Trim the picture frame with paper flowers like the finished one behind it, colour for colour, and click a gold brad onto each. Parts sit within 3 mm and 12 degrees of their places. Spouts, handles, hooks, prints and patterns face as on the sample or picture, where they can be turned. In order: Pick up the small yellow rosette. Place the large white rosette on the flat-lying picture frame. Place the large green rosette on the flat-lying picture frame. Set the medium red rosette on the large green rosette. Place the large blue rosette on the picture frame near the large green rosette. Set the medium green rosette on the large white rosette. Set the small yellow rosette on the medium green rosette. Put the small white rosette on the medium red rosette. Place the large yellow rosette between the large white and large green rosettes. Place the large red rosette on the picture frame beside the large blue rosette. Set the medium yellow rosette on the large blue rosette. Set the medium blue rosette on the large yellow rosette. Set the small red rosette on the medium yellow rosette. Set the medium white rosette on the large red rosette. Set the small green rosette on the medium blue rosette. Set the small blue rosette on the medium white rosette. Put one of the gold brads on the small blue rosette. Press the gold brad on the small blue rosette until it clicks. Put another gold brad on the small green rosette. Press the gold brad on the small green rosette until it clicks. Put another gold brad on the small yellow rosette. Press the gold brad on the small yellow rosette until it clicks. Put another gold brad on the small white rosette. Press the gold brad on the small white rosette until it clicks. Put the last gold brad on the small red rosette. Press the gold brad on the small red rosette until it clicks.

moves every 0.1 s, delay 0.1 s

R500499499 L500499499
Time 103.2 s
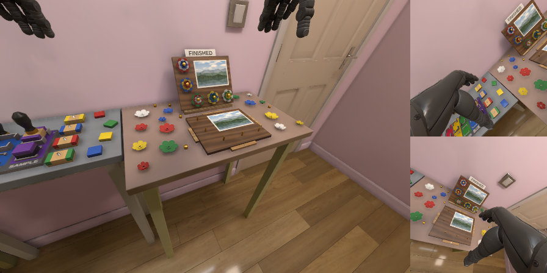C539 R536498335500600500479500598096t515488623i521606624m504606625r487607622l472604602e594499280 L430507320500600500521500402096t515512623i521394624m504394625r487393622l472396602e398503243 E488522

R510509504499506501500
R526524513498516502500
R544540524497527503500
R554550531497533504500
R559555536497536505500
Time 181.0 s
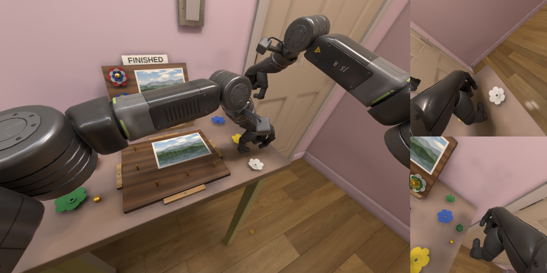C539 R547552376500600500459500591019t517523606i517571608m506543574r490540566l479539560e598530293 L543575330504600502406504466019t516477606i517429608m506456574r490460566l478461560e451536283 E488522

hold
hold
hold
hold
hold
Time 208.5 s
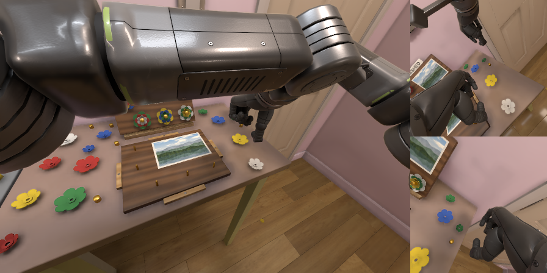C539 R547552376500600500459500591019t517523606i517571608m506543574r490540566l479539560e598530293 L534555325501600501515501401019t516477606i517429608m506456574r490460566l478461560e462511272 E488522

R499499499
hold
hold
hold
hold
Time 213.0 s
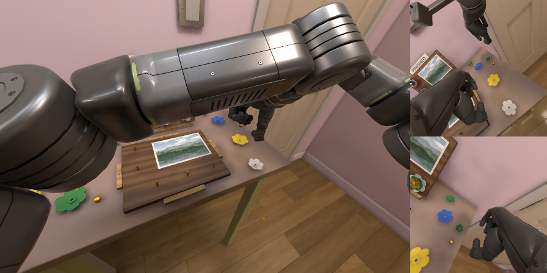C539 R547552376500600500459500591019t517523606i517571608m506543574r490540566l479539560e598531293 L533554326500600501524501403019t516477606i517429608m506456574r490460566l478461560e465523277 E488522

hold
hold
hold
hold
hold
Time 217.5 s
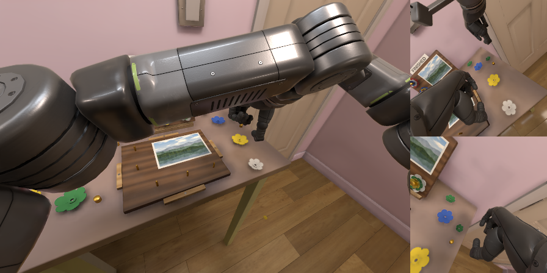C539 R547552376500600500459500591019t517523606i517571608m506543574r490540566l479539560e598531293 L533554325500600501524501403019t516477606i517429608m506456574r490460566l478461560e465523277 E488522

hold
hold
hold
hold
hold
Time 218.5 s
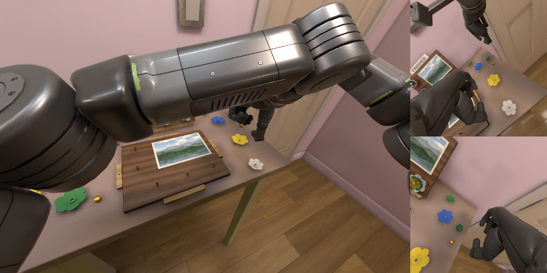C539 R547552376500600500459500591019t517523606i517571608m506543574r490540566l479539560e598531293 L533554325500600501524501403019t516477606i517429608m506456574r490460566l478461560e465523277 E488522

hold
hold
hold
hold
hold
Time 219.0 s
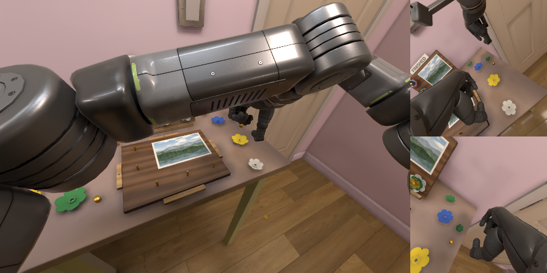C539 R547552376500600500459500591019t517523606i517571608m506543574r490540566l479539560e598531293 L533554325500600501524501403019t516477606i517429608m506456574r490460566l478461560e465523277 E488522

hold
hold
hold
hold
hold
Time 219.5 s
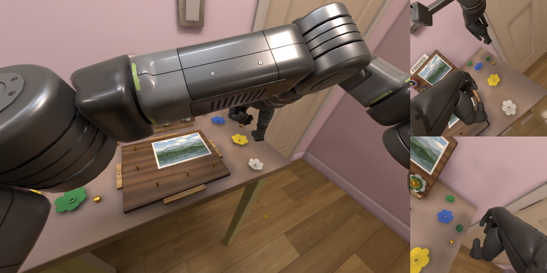C539 R547552376500600500459500591019t517523606i517571608m506543574r490540566l479539560e598531293 L533554326500600501524501403019t516477606i517429608m506456574r490460566l478461560e465523277 E488522

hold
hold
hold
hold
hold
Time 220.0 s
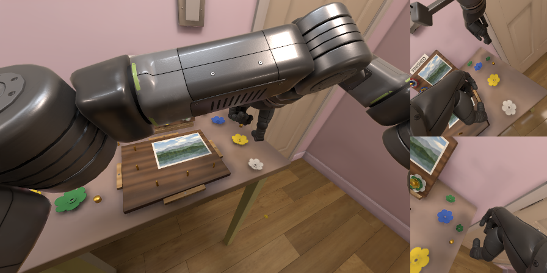C539 R547552376500600500459500591019t517523606i517571608m506543574r490540566l479539560e598531293 L533554326500600501524501403019t516477606i517429608m506456574r490460566l478461560e465523277 E488522

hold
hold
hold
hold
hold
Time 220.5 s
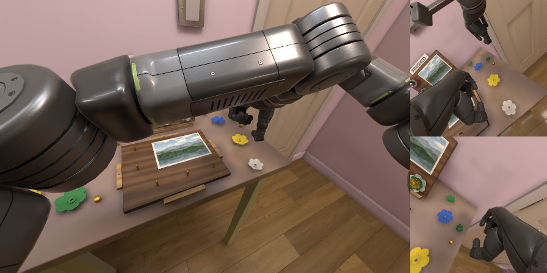C539 R547552376500600500459500591019t517523606i517571608m506543574r490540566l479539560e598531293 L533554325500600501524501403019t516477606i517429608m506456574r490460566l478461560e465523277 E488522

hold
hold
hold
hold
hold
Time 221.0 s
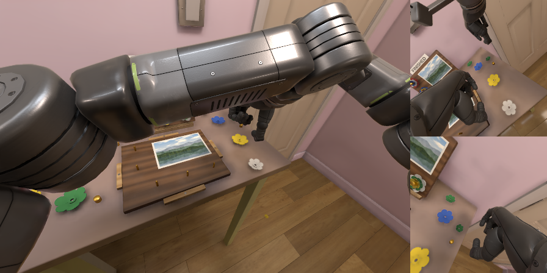C539 R547552376500600500459500591019t517523606i517571608m506543574r490540566l479539560e598531293 L533554325500600501524501403019t516477606i517429608m506456574r490460566l478461560e465523277 E488522

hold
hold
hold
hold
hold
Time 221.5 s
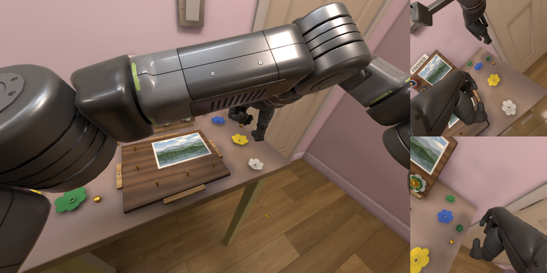C539 R547552376500600500459500591019t517523606i517571608m506543574r490540566l479539560e598531293 L533554325500600501524501403019t516477606i517429608m506456574r490460566l478461560e465523277 E488522

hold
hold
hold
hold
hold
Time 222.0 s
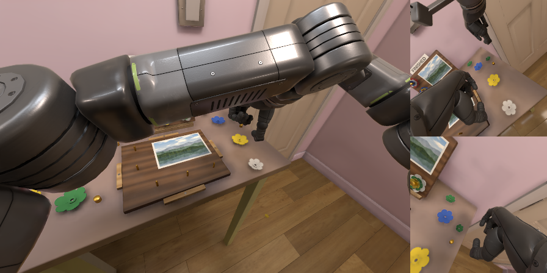C539 R547552376500600500459500591019t517523606i517571608m506543574r490540566l479539560e598531293 L533554325500600501524501403019t516477606i517429608m506456574r490460566l478461560e465523277 E488522

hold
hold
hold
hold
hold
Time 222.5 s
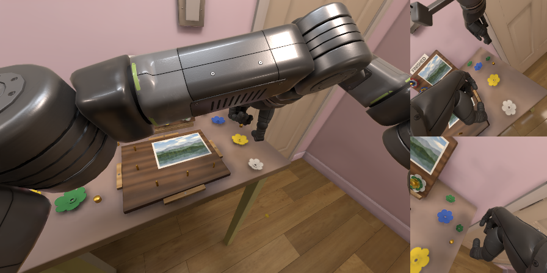C539 R547552376500600500459500591019t517523606i517571608m506543574r490540566l479539560e598531293 L533554325500600501524501403019t516477606i517429608m506456574r490460566l478461560e465523277 E488522

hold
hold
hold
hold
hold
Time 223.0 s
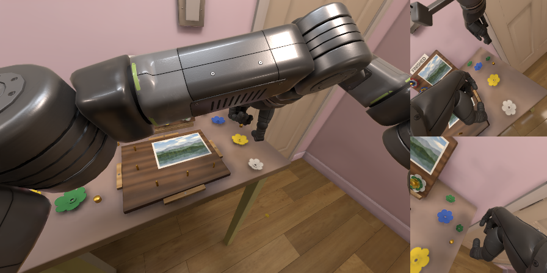C539 R547552376500600500459500591019t517523606i517571608m506543574r490540566l479539560e598531293 L533554325500600501524501403019t516477606i517429608m506456574r490460566l478461560e465523277 E488522

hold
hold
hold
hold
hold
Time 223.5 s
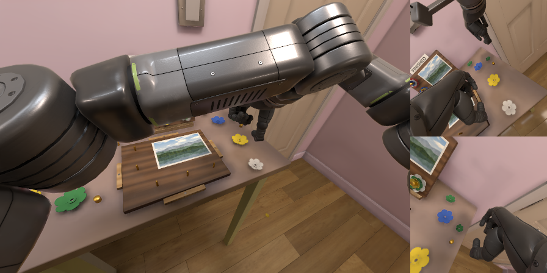C539 R547552376500600500459500591019t517523606i517571608m506543574r490540566l479539560e598531293 L533554325500600501524501403019t516477606i517429608m506456574r490460566l478461560e465523277 E488522

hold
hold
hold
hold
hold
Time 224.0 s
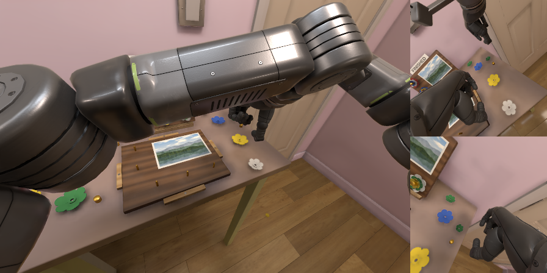C539 R547552376500600500459500591019t517523606i517571608m506543574r490540566l479539560e598531293 L533554325500600501524501403019t516477606i517429608m506456574r490460566l478461560e465523277 E488522

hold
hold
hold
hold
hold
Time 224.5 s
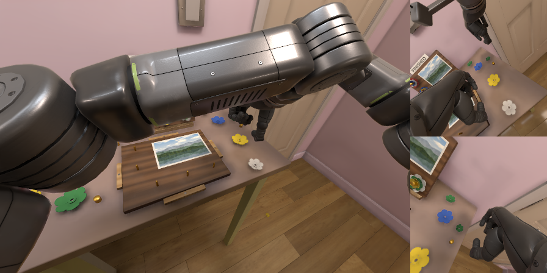C539 R547552376500600500459500591019t517523606i517571608m506543574r490540566l479539560e598531293 L533554325500600501524501403019t516477606i517429608m506456574r490460566l478461560e465523277 E488522

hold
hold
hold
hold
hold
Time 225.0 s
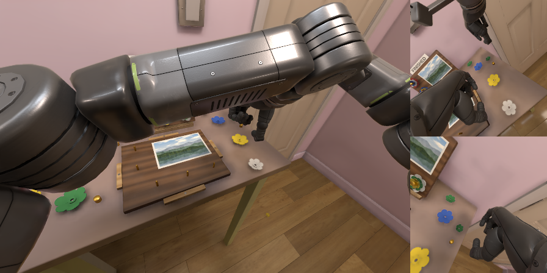C539 R547552376500600500459500591019t517523606i517571608m506543574r490540566l479539560e598531293 L533554325500600501524501403019t516477606i517429608m506456574r490460566l478461560e465523277 E488522

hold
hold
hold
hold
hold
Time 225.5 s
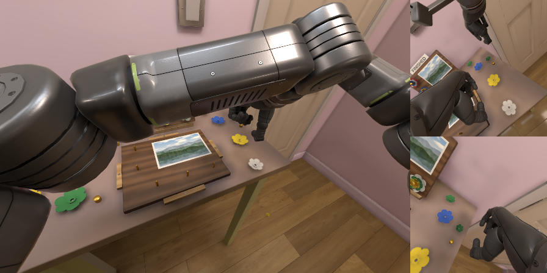C539 R547552376500600500459500591019t517523606i517571608m506543574r490540566l479539560e598531293 L533554325500600501524501403019t516477606i517429608m506456574r490460566l478461560e465523277 E488522

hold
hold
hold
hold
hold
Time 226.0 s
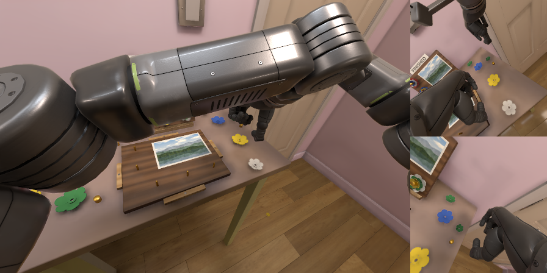C539 R547552376500600500459500591019t517523606i517571608m506543574r490540566l479539560e598531293 L533554325500600501524501403019t516477606i517429608m506456574r490460566l478461560e465523277 E488522

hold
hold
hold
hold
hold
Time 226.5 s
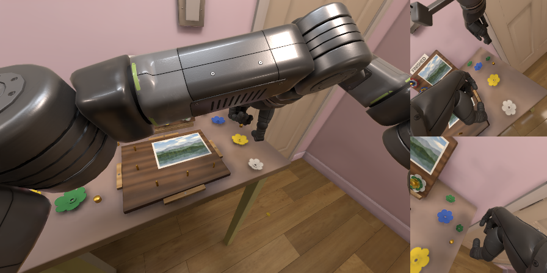C539 R547552376500600500459500591019t517523606i517571608m506543574r490540566l479539560e598531293 L533554325500600501524501403019t516477606i517429608m506456574r490460566l478461560e465523277 E488522

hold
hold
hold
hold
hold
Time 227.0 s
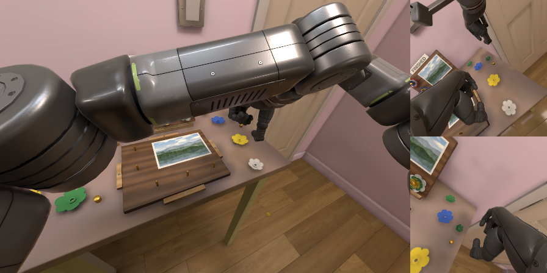C539 R547552376500600500459500591019t517523606i517571608m506543574r490540566l479539560e598531293 L533554325500600501524501403019t516477606i517429608m506456574r490460566l478461560e465523277 E488522

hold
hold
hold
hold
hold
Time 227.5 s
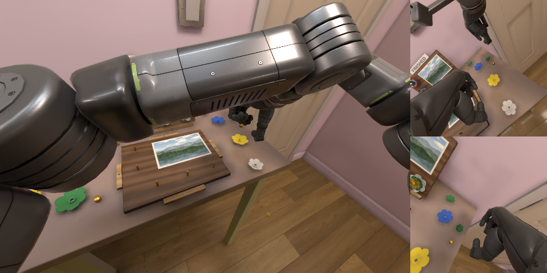C539 R547552376500600500459500591019t517523606i517571608m506543574r490540566l479539560e598531293 L533554325500600501524501403019t516477606i517429608m506456574r490460566l478461560e465523277 E488522

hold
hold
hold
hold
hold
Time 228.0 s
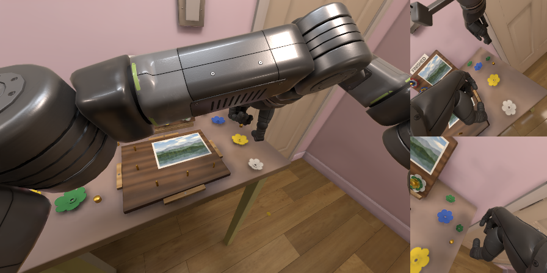C539 R547552376500600500459500591019t517523606i517571608m506543574r490540566l479539560e598531293 L533554326500600501524501403019t516477606i517429608m506456574r490460566l478461560e465523277 E488522

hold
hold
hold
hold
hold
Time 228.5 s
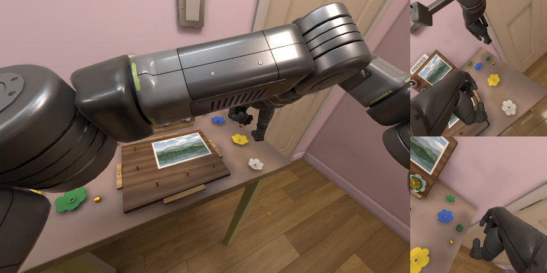C539 R547552376500600500459500591019t517523606i517571608m506543574r490540566l479539560e598531293 L533554326500600501524501403019t516477606i517429608m506456574r490460566l478461560e465523277 E488522

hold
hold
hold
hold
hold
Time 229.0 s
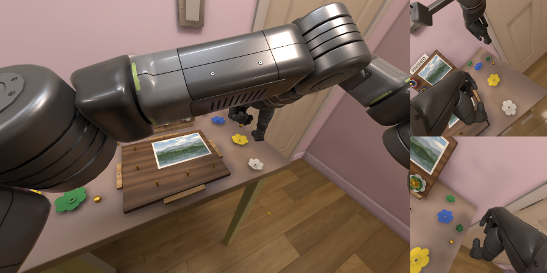C539 R547552376500600500459500591019t517523606i517571608m506543574r490540566l479539560e598531293 L533554325500600501524501403019t516477606i517429608m506456574r490460566l478461560e465523277 E488522

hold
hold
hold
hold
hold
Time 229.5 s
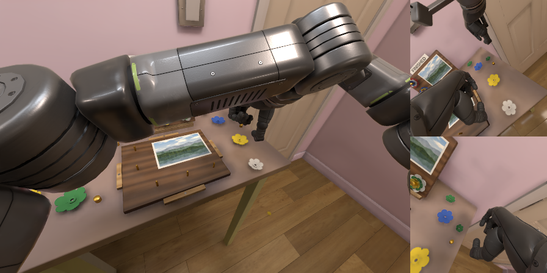C539 R547552376500600500459500591019t517523606i517571608m506543574r490540566l479539560e598531293 L533554326500600501524501403019t516477606i517429608m506456574r490460566l478461560e465523277 E488522

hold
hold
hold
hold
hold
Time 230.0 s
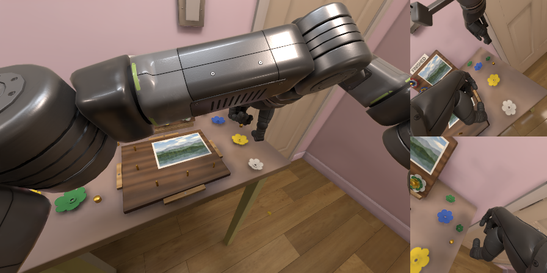C539 R547552376500600500459500591019t517523606i517571608m506543574r490540566l479539560e598531293 L533554326500600501524501403019t516477606i517429608m506456574r490460566l478461560e465523277 E488522

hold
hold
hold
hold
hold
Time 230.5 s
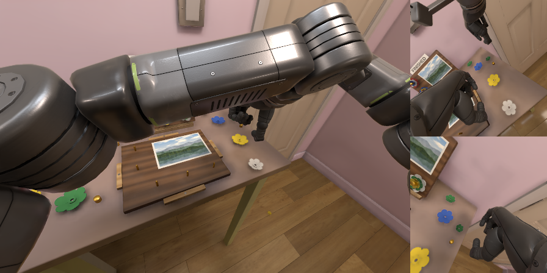C539 R547552376500600500459500591019t517523606i517571608m506543574r490540566l479539560e598531293 L533554326500600501524501403019t516477606i517429608m506456574r490460566l478461560e465523277 E488522

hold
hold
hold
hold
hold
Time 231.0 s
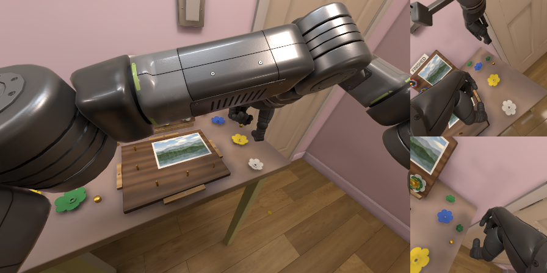C539 R547552376500600500459500591019t517523606i517571608m506543574r490540566l479539560e598531293 L533554326500600501524501403019t516477606i517429608m506456574r490460566l478461560e465523277 E488522

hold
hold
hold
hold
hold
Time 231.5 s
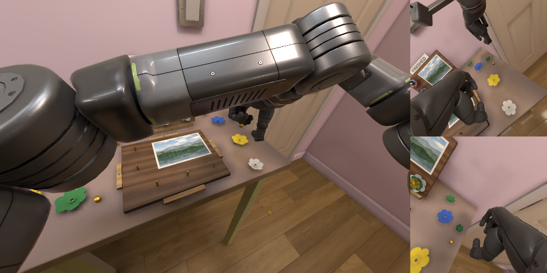C539 R547552376500600500459500591019t517523606i517571608m506543574r490540566l479539560e598531293 L533554325500600501524501403019t516477606i517429608m506456574r490460566l478461560e465523277 E488522

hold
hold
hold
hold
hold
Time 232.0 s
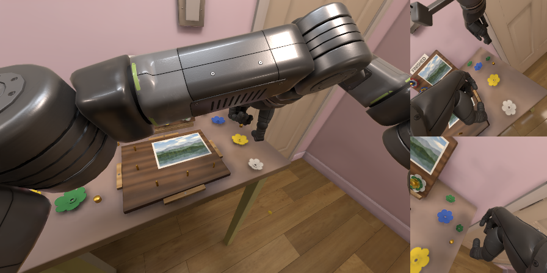C539 R547552376500600500459500591019t517523606i517571608m506543574r490540566l479539560e598531293 L533554325500600501524501403019t516477606i517429608m506456574r490460566l478461560e465523277 E488522

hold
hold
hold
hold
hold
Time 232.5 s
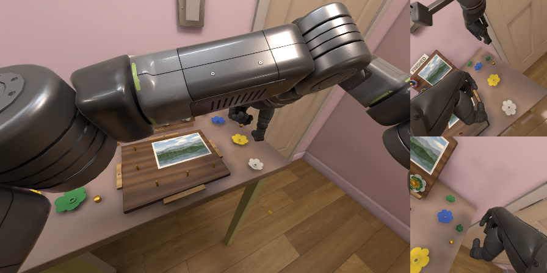C539 R547552376500600500459500591019t517523606i517571608m506543574r490540566l479539560e598531293 L533554325500600501524501403019t516477606i517429608m506456574r490460566l478461560e465523277 E488522

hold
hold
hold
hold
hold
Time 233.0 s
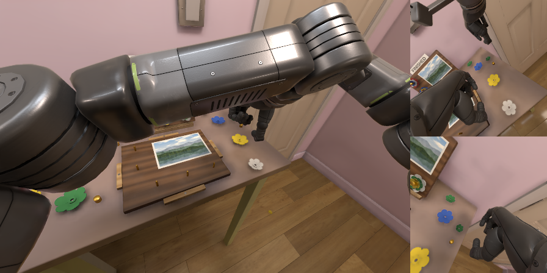C539 R547552376500600500459500591019t517523606i517571608m506543574r490540566l479539560e598531293 L533554325500600501524501403019t516477606i517429608m506456574r490460566l478461560e465523277 E488522

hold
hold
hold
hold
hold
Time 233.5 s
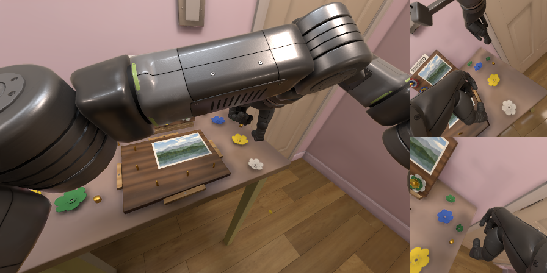C539 R547552376500600500459500591019t517523606i517571608m506543574r490540566l479539560e598531293 L533554325500600501524501403019t516477606i517429608m506456574r490460566l478461560e465523277 E488522

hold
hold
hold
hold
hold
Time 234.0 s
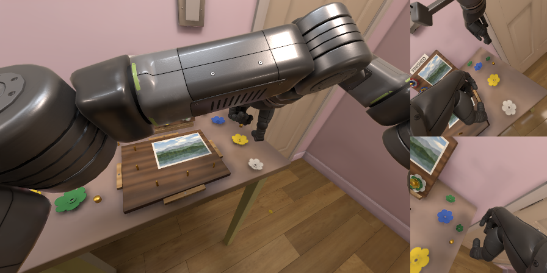C539 R547552376500600500459500591019t517523606i517571608m506543574r490540566l479539560e598531293 L533554325500600501524501403019t516477606i517429608m506456574r490460566l478461560e465523277 E488522

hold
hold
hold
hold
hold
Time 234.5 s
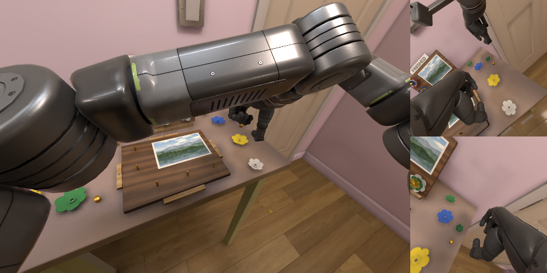C539 R547552376500600500459500591019t517523606i517571608m506543574r490540566l479539560e598531293 L533554325500600501524501403019t516477606i517429608m506456574r490460566l478461560e465523277 E488522

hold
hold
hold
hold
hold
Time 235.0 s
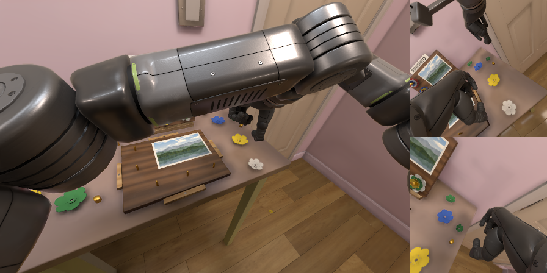C539 R547552376500600500459500591019t517523606i517571608m506543574r490540566l479539560e598531293 L533554325500600501524501403019t516477606i517429608m506456574r490460566l478461560e465523277 E488522

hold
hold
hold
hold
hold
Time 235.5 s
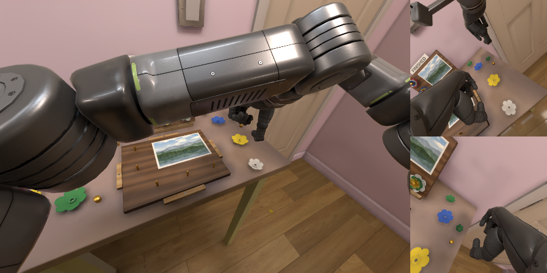C539 R547552376500600500459500591019t517523606i517571608m506543574r490540566l479539560e598531293 L533554325500600501524501403019t516477606i517429608m506456574r490460566l478461560e465523277 E488522

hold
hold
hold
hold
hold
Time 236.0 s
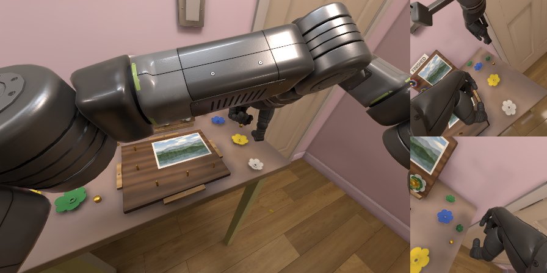C539 R547552376500600500459500591019t517523606i517571608m506543574r490540566l479539560e598531293 L533554325500600501524501403019t516477606i517429608m506456574r490460566l478461560e465523277 E488522

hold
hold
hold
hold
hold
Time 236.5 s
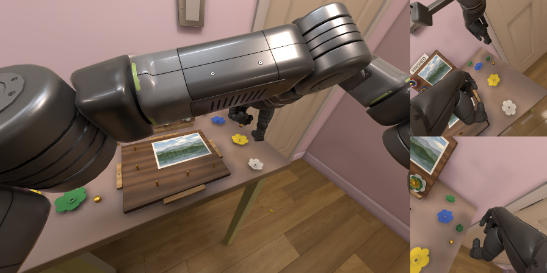C539 R547552376500600500459500591019t517523606i517571608m506543574r490540566l479539560e598531293 L533554325500600501524501403019t516477606i517429608m506456574r490460566l478461560e465523277 E488522

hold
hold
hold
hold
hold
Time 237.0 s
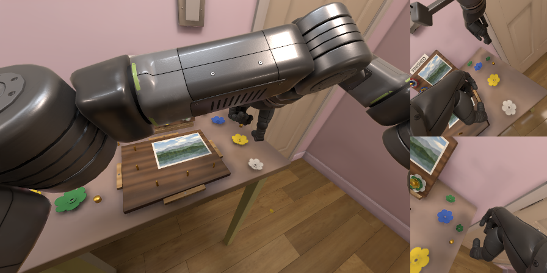C539 R547552376500600500459500591019t517523606i517571608m506543574r490540566l479539560e598531293 L533554325500600501524501403019t516477606i517429608m506456574r490460566l478461560e465523277 E488522

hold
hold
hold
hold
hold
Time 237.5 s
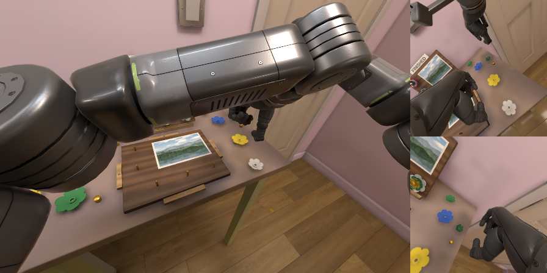C539 R547552376500600500459500591019t517523606i517571608m506543574r490540566l479539560e598531293 L533554325500600501524501403019t516477606i517429608m506456574r490460566l478461560e465523277 E488522

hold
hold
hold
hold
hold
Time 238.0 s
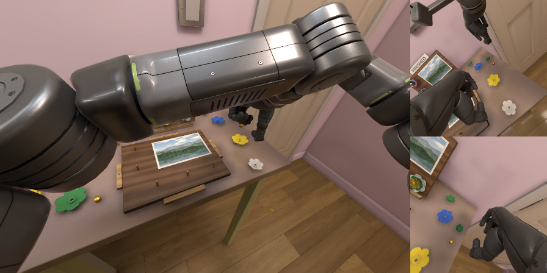C539 R547552376500600500459500591019t517523606i517571608m506543574r490540566l479539560e598531293 L533554325500600501524501403019t516477606i517429608m506456574r490460566l478461560e465523277 E488522

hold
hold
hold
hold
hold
